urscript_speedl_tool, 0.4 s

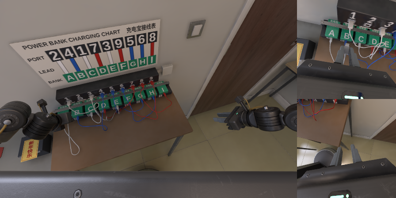R 350 608 299, -40 81 43, 73 0 68, 27. L -409 603 298, -17 81 56, 96 1 28, 16. Base. Head 0 56. Camera 771, 0 83 56, 100 0 0

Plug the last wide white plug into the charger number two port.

speedl(in_tool([0.000, 0.000, 0.000, 0.00, 0.00, 0.00]), a=5) # right
rq_move(192) # right
speedl(in_tool([0.041, 0.087, 0.008, -0.01, 0.02, -0.01]), a=5) # left
rq_move(255) # left
set_base([0.000, 0.000, 0.000])
set_head([0.00, 0.00])
